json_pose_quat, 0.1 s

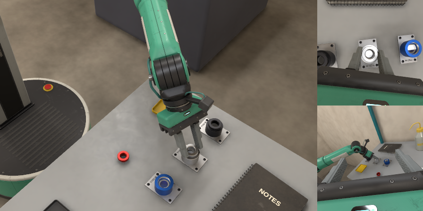R 569 -324 319, 74 67 -7, 64 -73 -22, 110. L 849 0 46, 48 -13 -87, -28 -96 -1, 35. Camera 1087 -478 845, -37 51 -77, 78 62 4
{"right": {"position": [0.569, -0.324, 0.319], "rotation": [0.315, -0.708, -0.185, -0.605], "gripper": 0.110}, "left": {"position": [0.849, 0.000, 0.046], "rotation": [0.033, 0.956, -0.135, 0.256], "gripper": 0.035}}

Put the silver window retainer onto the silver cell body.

{"right": {"rotation": [0.314, -0.708, -0.185, -0.605]}, "left": {"position": [0.848, 0.000, 0.043], "rotation": [0.069, 0.928, -0.272, 0.244], "gripper": 0.025}}
